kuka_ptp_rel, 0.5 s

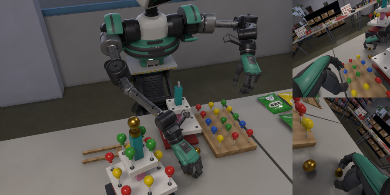R joints 80 6 -77 34 73 -44 -6, 711 -27 21, 0 0 -100, 85 53 0, 43, tips 15 17 125, 24 75 126, 6 74 126, -10 40 66, -21 39 60. L joints 83 77 -66 116 78 -62 45, 521 255 223, -1 -26 -96, -100 1 0, 46, tips 15 -16 124, 23 -77 126, 7 -78 125, -10 -40 66, -21 -39 59. Torso joints 227. Base. Camera 1254 -273 754, -82 15 -56, 21 98 -6

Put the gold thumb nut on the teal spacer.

R: PTP_REL {A1 -0.28, A2 -0.81, A3 0.52, A4 -1.70, A5 0.62, A6 0.21, A7 -1.57}
R: GRIP(23.4)
R: SET_thumb({thumb_x 0.1, thumb_y 7.1, thumb_z 0.0})
R: SET_index({index_x 0.1, index_y -10.2, index_z 0.0})
R: SET_middle({middle_x -0.1, middle_y -9.9, middle_z 0.0})
